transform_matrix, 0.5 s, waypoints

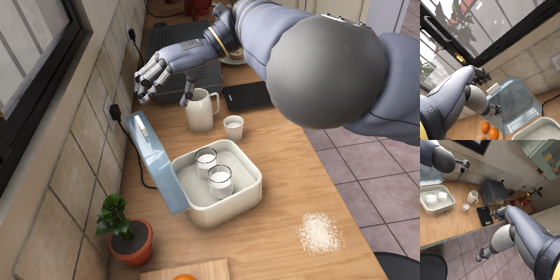R 373 -25 1390, 0 0 -100, 100 0 0, 96, tips 15 -12 123, 21 106 124, 4 106 125, -13 107 122, -28 104 102. L 633 346 1238, 27 38 -88, -51 -72 -47, 71, tips 15 -4 125, 21 -89 126, 4 -89 125, -12 -90 122, -28 -91 109. Camera 230 655 1548, 52 -54 -66, -78 -61 -11
right matrix: 0.000 1.000 -0.001 0.373 1.000 0.000 0.000 -0.025 0.000 -0.001 -1.000 1.390; gripper: 0.096; thumb: 0.015 -0.012 0.123; index: 0.021 0.106 0.124; middle: 0.004 0.106 0.125; ring: -0.013 0.107 0.122; little: -0.028 0.104 0.102
left matrix: 0.817 -0.510 0.269 0.633 -0.576 -0.722 0.382 0.346 0.000 -0.468 -0.884 1.238; gripper: 0.071; thumb: 0.015 -0.004 0.125; index: 0.021 -0.089 0.126; middle: 0.004 -0.089 0.125; ring: -0.012 -0.090 0.122; little: -0.028 -0.091 0.109

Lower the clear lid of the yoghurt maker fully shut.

right matrix: 0.000 1.000 0.000 0.373 1.000 0.000 0.000 -0.025 0.000 0.000 -1.000 1.390
left matrix: 0.817 -0.510 0.269 0.648 -0.576 -0.722 0.383 0.389 -0.001 -0.468 -0.884 1.221; gripper: 0.058; thumb: 0.015 -0.011 0.125; index: 0.021 -0.084 0.126; middle: 0.004 -0.083 0.125; ring: -0.012 -0.083 0.122; little: -0.028 -0.086 0.109
